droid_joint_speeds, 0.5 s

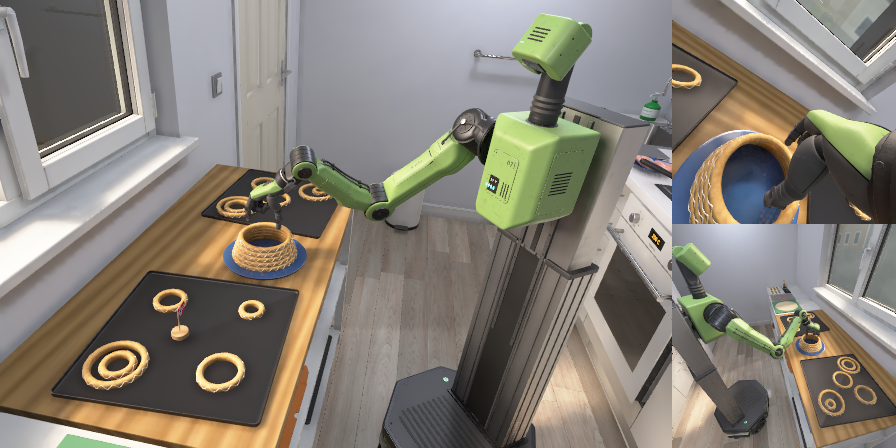R joints 31 25 97 -99 35, 581 -376 113, 0 -2 -100, 73 -68 1, 51, tips 15 1 125, 15 92 126, 6 44 75, -10 41 66. Torso joints 700. Base. Camera 913 710 758, -40 -77 -49, -90 42 7

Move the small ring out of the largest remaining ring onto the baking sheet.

[-0.01, 0.01, 0.03, -0.01, 0.02, 0.47, 0.000, 0.000, 0.000, 0.000, 0.000, 0.000, 0.000, 0.000, 0.000, 0.000, 0.000, 0.000, 0.000, 0.121, -0.013, -0.440]
